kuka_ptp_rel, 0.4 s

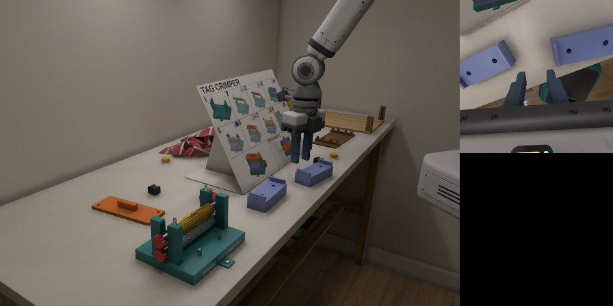R joints -50 36 114 1 30 31, 373 370 95, -1 1 -100, 31 -95 -1, 30. Torso joints 547. Base. Camera -431 866 437, 88 -33 -34, -34 -94 2

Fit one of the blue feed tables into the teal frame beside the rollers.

PTP_REL {A1 3.53, A2 2.06, A3 1.91, A4 0.71, A5 -4.08, A6 -9.95}
